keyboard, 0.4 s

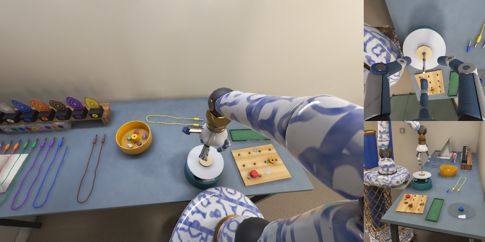R 103 529 277, -1 100 0, 55 0 83, 63, tips 0 -39 147, 35 20 147, -34 20 146. Base. Head 19 52. Camera 753, 0 79 61, 100 0 0

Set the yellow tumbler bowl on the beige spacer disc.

> a41 r34 w19 x10 thumb 0 7 0 index -5 -2 0 middle 4 -1 0
